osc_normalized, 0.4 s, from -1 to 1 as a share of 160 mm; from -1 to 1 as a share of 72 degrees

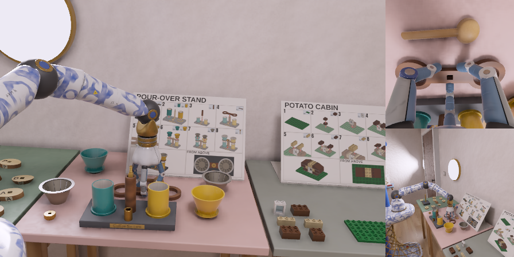R 575 -273 16, 0 0 -100, -53 -85 0, 40, tips 0 -27 146, 23 11 145, -27 16 147. Base. Camera -418 -408 537, 95 0 -30, 1 -100 5

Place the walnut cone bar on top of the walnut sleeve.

[-0.048, 0.008, 0.386, 0.000, 0.001, 0.007, 0.65, 0.000, 0.000, 0.000, 0.002, 0.013, 0.003, -0.009, -0.002, 0.003, 0.000, 0.000, 0.000]
